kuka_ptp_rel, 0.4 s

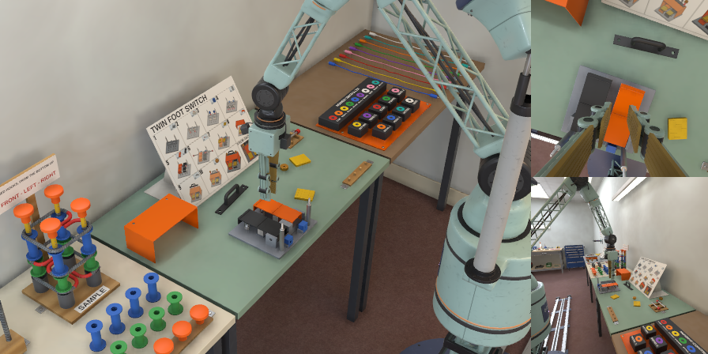R joints -16 35 119 1 25 5, 656 187 124, 0 1 -100, 18 -98 -1, 32. Torso joints 154. Base. Camera -326 1623 1443, 46 -66 -59, -82 -57 1

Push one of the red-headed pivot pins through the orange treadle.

PTP_REL {A1 8.00, A2 -0.33, A3 -2.32, A4 0.18, A5 2.60, A6 -22.42}
